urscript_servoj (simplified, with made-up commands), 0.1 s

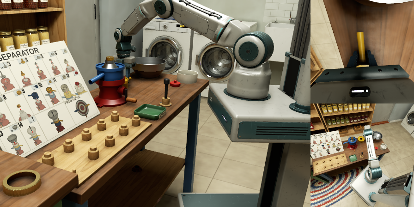R joints 36 65 -19 62 19 57 62, 506 -477 19, -2 0 -100, -89 46 1, 29. Torso joints 437. Base. Camera 452 1053 451, -7 -94 -34, -100 6 3
servoj([0.6343, 1.1339, -0.3381, 1.0770, 0.3356, 0.9993, 1.0798])
rq_move(188)
set_torso([0.437])
set_base([0.000, 0.000, 0.0000])

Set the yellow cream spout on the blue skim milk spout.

servoj([0.6353, 1.1339, -0.3366, 1.0766, 0.3362, 0.9987, 1.0779])
rq_move(248)
set_base([0.000, 0.000, 0.0004])
